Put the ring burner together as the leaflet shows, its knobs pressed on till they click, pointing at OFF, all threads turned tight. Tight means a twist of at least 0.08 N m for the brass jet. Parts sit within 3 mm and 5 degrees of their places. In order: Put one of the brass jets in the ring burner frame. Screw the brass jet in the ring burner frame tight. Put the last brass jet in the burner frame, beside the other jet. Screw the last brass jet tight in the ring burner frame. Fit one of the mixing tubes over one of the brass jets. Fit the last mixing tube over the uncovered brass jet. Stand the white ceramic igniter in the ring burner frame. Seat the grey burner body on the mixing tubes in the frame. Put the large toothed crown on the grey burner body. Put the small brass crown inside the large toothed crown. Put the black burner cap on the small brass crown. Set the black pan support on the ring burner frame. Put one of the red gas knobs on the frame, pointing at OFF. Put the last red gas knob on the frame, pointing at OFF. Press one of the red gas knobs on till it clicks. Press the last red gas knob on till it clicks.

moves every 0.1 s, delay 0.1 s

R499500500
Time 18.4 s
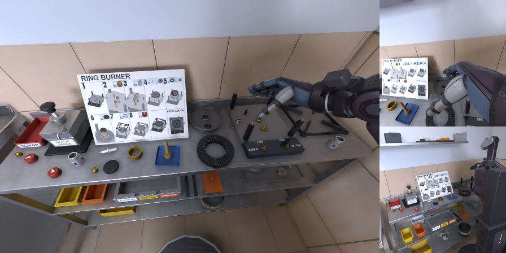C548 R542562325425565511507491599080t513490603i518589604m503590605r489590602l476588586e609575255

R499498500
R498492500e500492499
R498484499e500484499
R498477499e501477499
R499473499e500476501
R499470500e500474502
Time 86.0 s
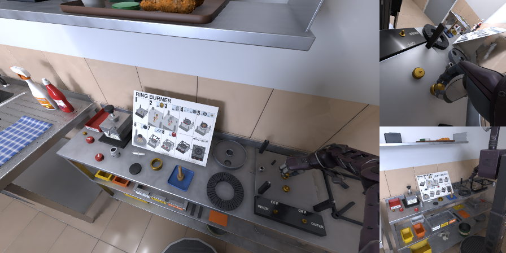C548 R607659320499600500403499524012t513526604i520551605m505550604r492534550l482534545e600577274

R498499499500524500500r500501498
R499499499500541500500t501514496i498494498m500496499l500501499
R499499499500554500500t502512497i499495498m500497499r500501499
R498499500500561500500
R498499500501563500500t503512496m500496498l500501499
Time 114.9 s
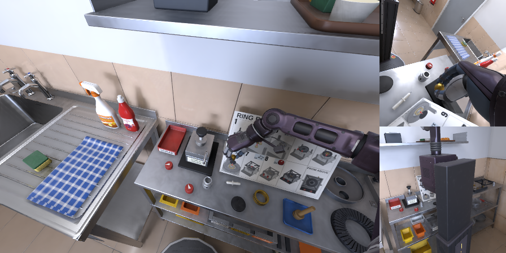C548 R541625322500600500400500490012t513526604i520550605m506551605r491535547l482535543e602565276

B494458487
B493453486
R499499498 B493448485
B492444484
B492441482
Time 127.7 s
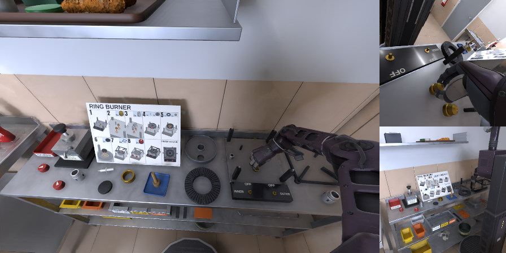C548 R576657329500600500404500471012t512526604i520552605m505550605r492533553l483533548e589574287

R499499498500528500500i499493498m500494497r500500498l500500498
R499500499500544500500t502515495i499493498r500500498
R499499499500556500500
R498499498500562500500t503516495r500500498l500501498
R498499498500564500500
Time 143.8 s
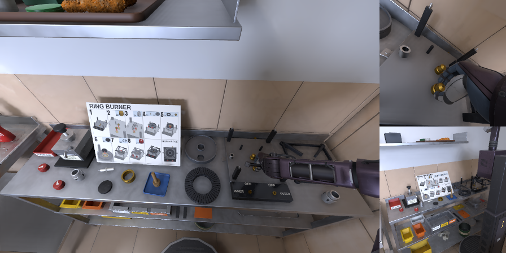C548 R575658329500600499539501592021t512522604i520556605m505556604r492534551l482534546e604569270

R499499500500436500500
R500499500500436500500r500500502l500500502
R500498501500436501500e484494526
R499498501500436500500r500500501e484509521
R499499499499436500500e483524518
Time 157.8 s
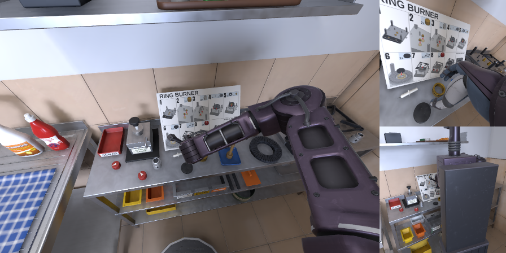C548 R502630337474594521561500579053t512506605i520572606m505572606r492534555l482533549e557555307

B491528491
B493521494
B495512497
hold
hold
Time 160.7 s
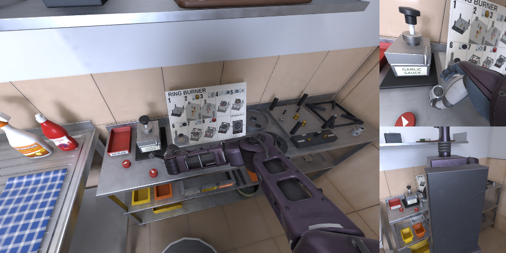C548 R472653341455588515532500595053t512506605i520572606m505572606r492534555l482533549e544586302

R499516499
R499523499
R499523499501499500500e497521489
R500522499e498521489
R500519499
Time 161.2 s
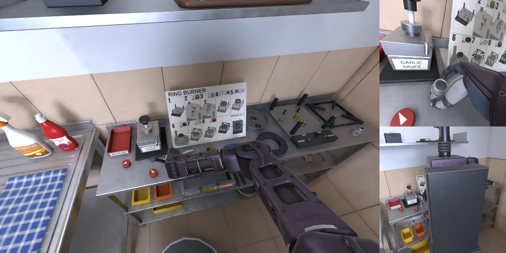C548 R472661341455588515531500595053t512506605i520572606m505572606r492534555l482533549e543591299

R500511499
hold
hold
Rt500505500i500497500m500495500
hold
Ri500497500m500495500
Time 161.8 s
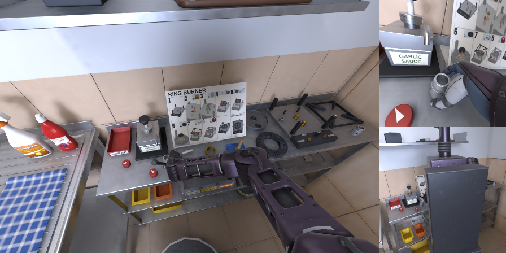C548 R472665341455588515531500595053t512506605i520572606m505572606r492534555l482533549e542596297

R499500500t500504500i500496500m500494500
Rt500504500i500496500m500494500
Rt500504500i500495500m500494500
Rt500504500i500495500m500497500
Rt500499500i500494500m500500499
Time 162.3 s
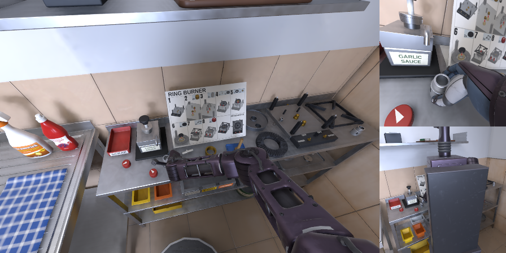C548 R472665341455588515531500595039t513512605i520565606m505563606r492534555l482533549e542596297

Ri500494499
R500500499t500504499i500497499m500496499
Rt501514498i499495499m500493499r500500498l501500499
Rt501518497i499495499m500492498l501500498
Rt501516497i499494499r500500497
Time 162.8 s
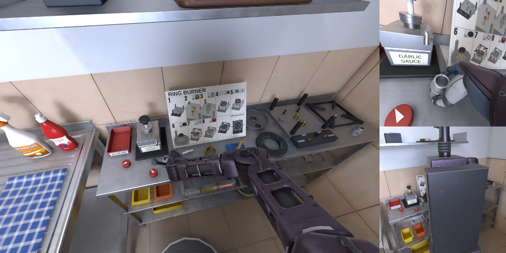C548 R472665341455588515531500595037t513512605i520561605m505562605r492534555l482533549e542596297

Ri499493499m500492498l501500498
Rr500500498l500500498
Rt501516498i499492499r500500498
Rt501516497r500500498l500500498
Rt501517497m499491497r500500498
Ri500492498r500500498l500501498
Rt501518497r500501498
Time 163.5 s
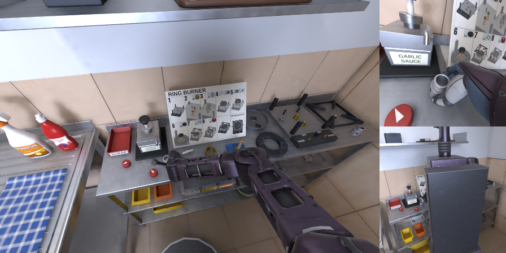C548 R472665341455588515531500595035t513513604i520561606m506561605r492534551l482533545e542596297

hold
R500500499t501519496i499492498r500501499l500501499
Rm500491497r500501499
hold
Rt501520496m500490497r500501499
Ri499491498
R501492499t501521495
R503479499500501499500
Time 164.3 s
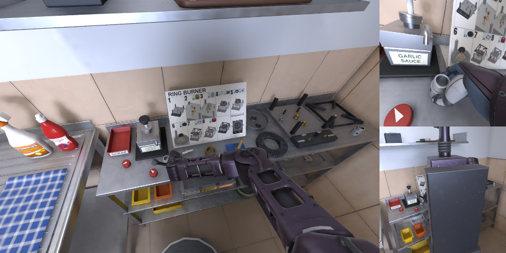C548 R472665341455588515531500595035t513514605i520560605m505561605r492536547l482535543e542596297

R513469495500503499500
R530469489500505500500e534483505
R545474487500507500500e545483501
R553477492500508500500e548483497
R554478503500509500500e545482495
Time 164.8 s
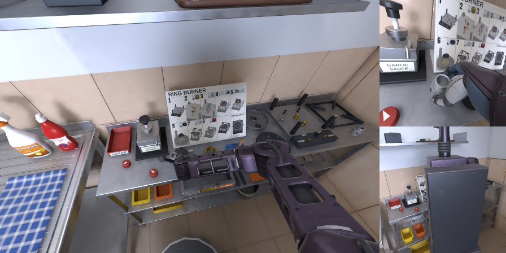C548 R484652337457588518538499593034t513514604i520561605m505561605r492536547l482535543e554590299

R552480515500510500500e540482494
R549481525500510500500e534480495
R547482532500509500500e529480495
R545483535500509500500e524480496
R544483537500509500500e520481496
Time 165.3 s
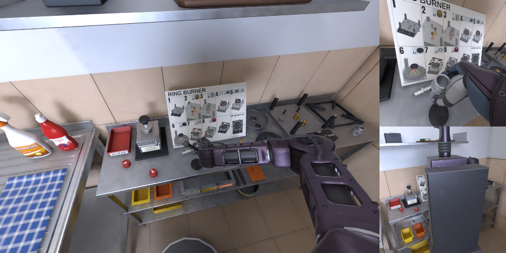C548 R508643347460588524551500586034t513514604i520561605m505561605r492536547l482535543e572581296

R542483536500508500500e515484497
R540484535500508499500e513484497
R534487529500507499500e509487498
R526489522500506500500e505490500
R516493514
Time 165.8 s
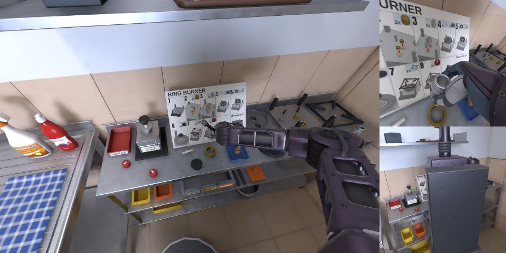C548 R527637363463588529562500579034t513514604i520561605m505561605r492536547l482535543e579573295

R507496506
hold
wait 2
R499499499
hold
B502496500
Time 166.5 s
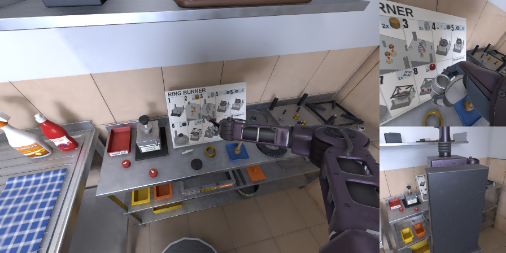C548 R531636366464588530564500577034t513514604i520561605m505561605r492536547l482535543e580572295

B504489500
B508481500
B511473500
B515465500
B517458501
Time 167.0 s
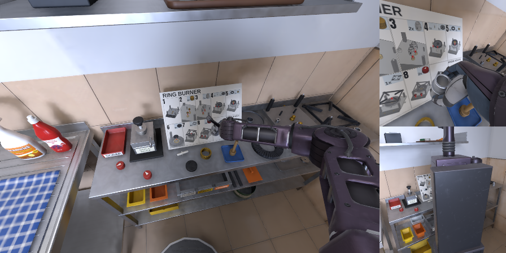C548 R531635366464588530564500577034t513514604i520561605m505561605r492536547l482535543e579572294

B519453501
Rt502520496i498491498m500489496 B521447501
B523443500
B525438500
B526436500
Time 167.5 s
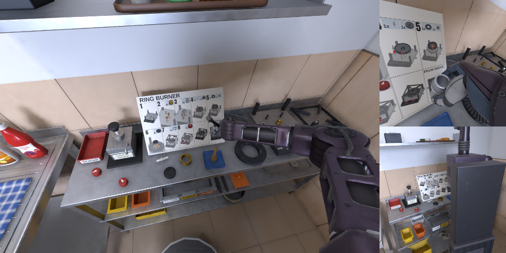C548 R531635366464588530564500577034t513514604i519561605m505561605r492536547l482535543e577572294

B526436501
B527436501
B527436500
B526437500
B524440500
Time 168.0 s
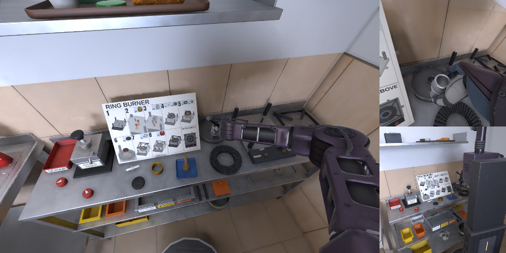C548 R531636366464588530563500577034t513513604i519561605m505561605r492536547l482535543e580572295

B523444501
B521447501
B519452501
B517459500
B514466500
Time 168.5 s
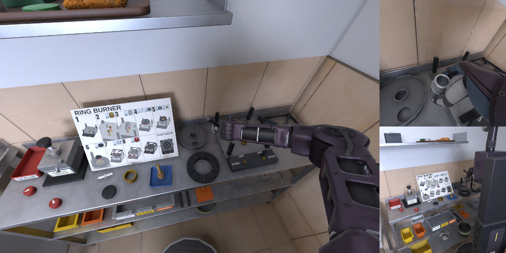C548 R530636366463588530563500577034t513513604i519561605m505561605r492536547l482535543e577572294

B511474500
Rt500521495 B507481500
B504490500
hold
hold
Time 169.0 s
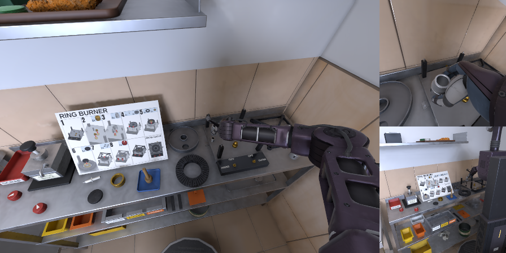C548 R530636366463588530563500577034t512514604i519561605m505561605r492536547l482535543e579572294

hold
hold
hold
hold
hold
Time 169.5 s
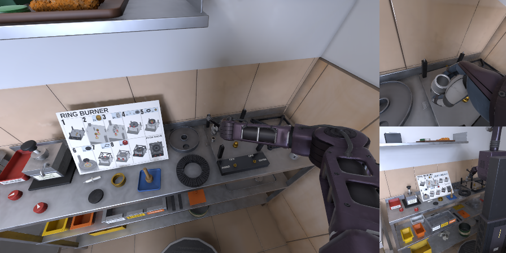C548 R531636366463588530563500577034t512514604i519561605m505561605r492536547l482535543e580572295

hold
R510503503500502500500
R522507508500504500500
R537513513500507500500
R543515516500508500500e505505495
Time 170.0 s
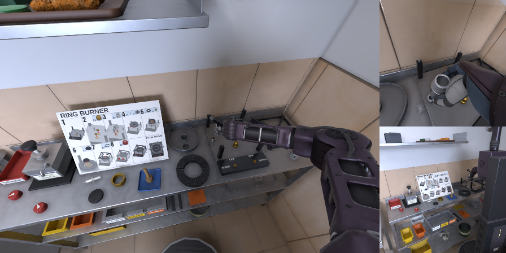C548 R536637368464588531566500575034t512514604i519561605m505561605r492536547l482535543e581572294

R546516517500509499500e503506496
R543515516501508499500e501506497
R533517511501506499500e498509499
R521517506501504500500t502520496
R509512502500502500500
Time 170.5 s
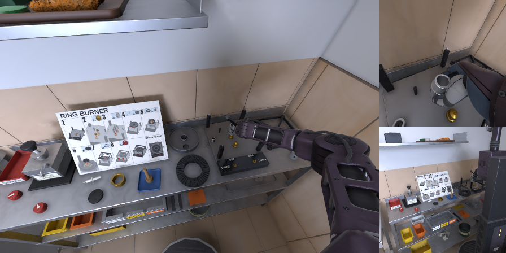C548 R554645375469588535574500567034t512514604i519561605m505561605r492536547l482535543e582575292

hold
hold
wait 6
R498498499
hold
hold
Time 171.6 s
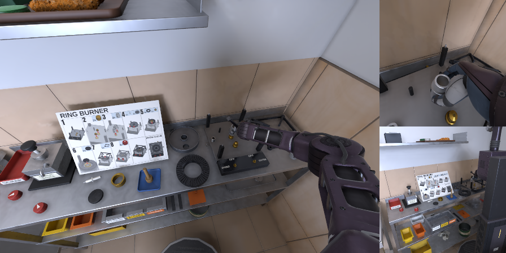C548 R557648376469588535575500566035t512514604i519561605m505561605r492536547l482535543e581577292

hold
R499504500499500499500
R499509501497500499500
R499515500
R499515500
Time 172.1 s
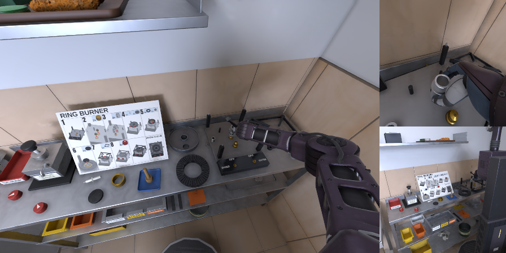C548 R557649376470589534575501566035t512514604i519561605m505561605r492536547l482535543e580578293

R499515499
R499513499
R499512499
R499511499
R498507499
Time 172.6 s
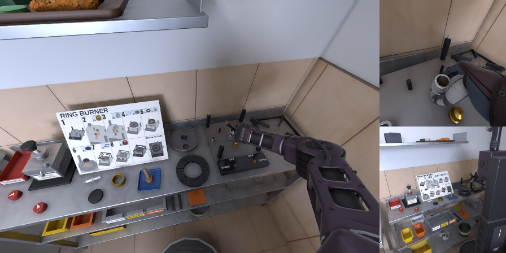C548 R557656376470589533575501566034t512514604i519561605m505561605r492536547l482535543e576582293

hold
hold
Rt501516497i500493499m500491497
Rt500505499i500498499m500497499
Rt500499500i500501500m500501500
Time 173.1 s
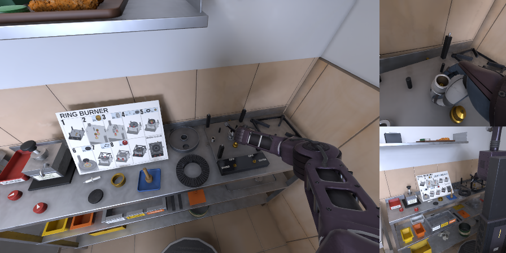C548 R557658376470589533575501566035t512514604i520561605m505561605r492536547l482535543e575584293

Rt500497500i499503500m500503500
Rt500495500i499505500m500504500
Rt501493500i500509500m500508500r500500501l500500501
Rt500496500r500498505l500498504
Rt500499500i501504500m500504500r500499504l500499504
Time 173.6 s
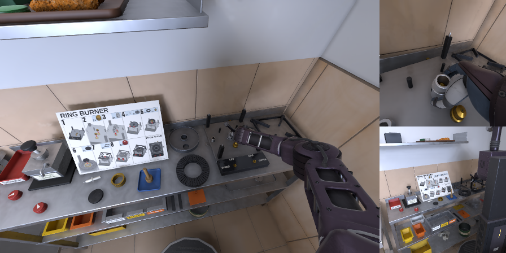C548 R557658376470589533575501566049t512507604i519569605m505569605r492536548l482535544e575584293

Rt500501500l500499502
Rr500500502l500500501
Rl500500501
R499498499
R499496499r500500503l501499503
R499487499
R499477499l500500501e511484500
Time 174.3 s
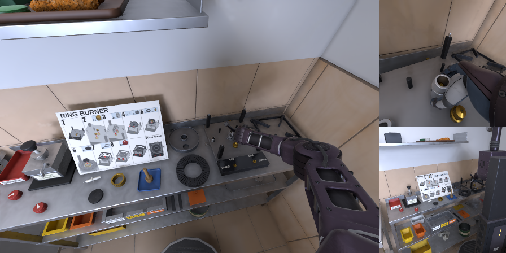C548 R557658376470589533575501566050t512508604i520571605m505571605r492534553l482533548e575583293

R499471499l500500501e513480500
R499473499e511482500
R499483499
R499492499
hold
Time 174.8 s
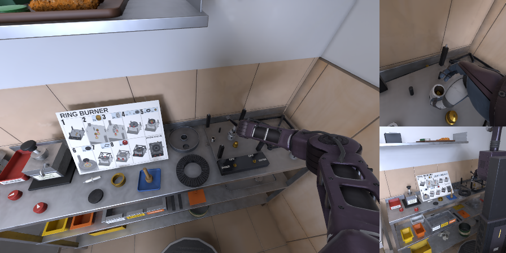C548 R557647376470589533575501566050t512508604i520571605m505571605r492534556l482532550e580576293

hold
R509490496500503500500
R521480491500507500500
R534469487501511500500
R541466483501514500500e529479482
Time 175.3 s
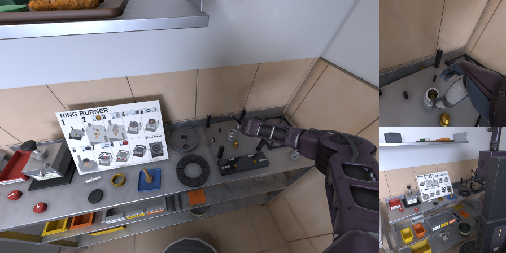C548 R562643374472589534579501562050t512508604i520571605m505571605r492534556l482532550e583574291

R546468482501515500500e529480479
R550474481500515500500t500499500i500501500m500501500e527483478
R553483480500515500500e525489476
R556489479500515500500e522493477
R557495478501515500500e520496476
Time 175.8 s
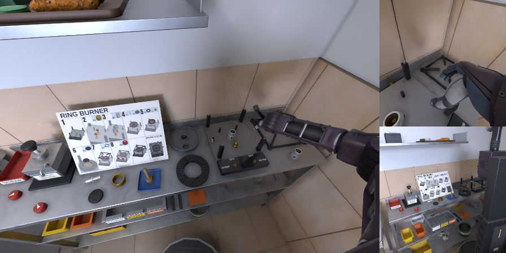C548 R585631366481589541591501541052t512507604i520572605m505572605r492534556l482532550e596566282

R557499479501515499500e516498479
R557505479501516499500e513500481
R555511479500516499500e509503486
R553520480500516500500e505508490
R549527482500515500500t500499500i500501500m500501500e500512496
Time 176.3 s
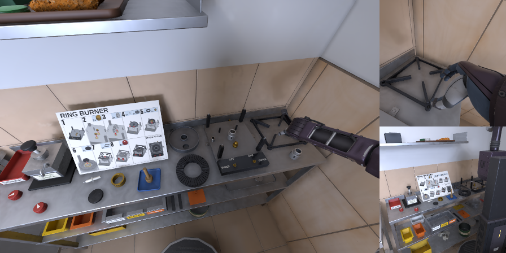C548 R610632357491589545598500519052t512507604i520572605m505572605r492534556l482532550e603566272

R545534483501515499500
R540537485501514499500
R530535488500511499500
R519529492500507500500
R508516496
